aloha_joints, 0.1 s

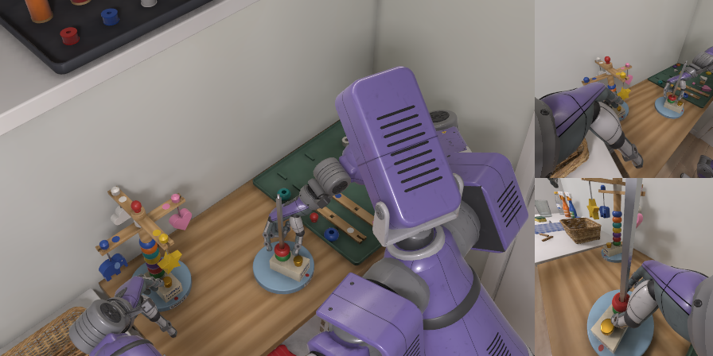R joints 83 54 -79 123 59 -44 56, 420 -35 83, -22 43 -88, 91 42 -1, 31, tips 16 15 124, 15 78 126, 6 44 70, -10 42 62. L joints 103 86 -68 98 127 -73 -9, 423 323 267, -25 -43 -87, -87 50 0, 96, tips 15 12 123, 21 -106 124, 4 -106 125, -13 -107 122. Torso joints 459. Base. Camera -219 680 1344, 47 -50 -72, -77 -63 -6
[1.805, 1.500, -1.195, 1.715, 2.220, -1.270, -0.161, 1.00, 0.015, 0.012, 0.123, 0.021, -0.106, 0.124, 0.004, -0.106, 0.125, -0.013, -0.107, 0.122, 1.453, 0.950, -1.379, 2.148, 1.034, -0.766, 0.984, 0.32, 0.016, 0.015, 0.124, 0.015, 0.078, 0.126, 0.006, 0.044, 0.070, -0.010, 0.042, 0.062, 0.459, 0.000, 0.000, 0.000]

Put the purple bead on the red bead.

[1.805, 1.500, -1.195, 1.715, 2.220, -1.270, -0.161, 1.00, 0.015, 0.012, 0.123, 0.021, -0.106, 0.124, 0.004, -0.106, 0.125, -0.013, -0.107, 0.122, 1.456, 0.952, -1.378, 2.147, 1.041, -0.766, 0.980, 0.33, 0.015, 0.015, 0.124, 0.015, 0.079, 0.126, 0.006, 0.044, 0.074, -0.010, 0.041, 0.065, 0.459, 0.000, 0.000, 0.000]
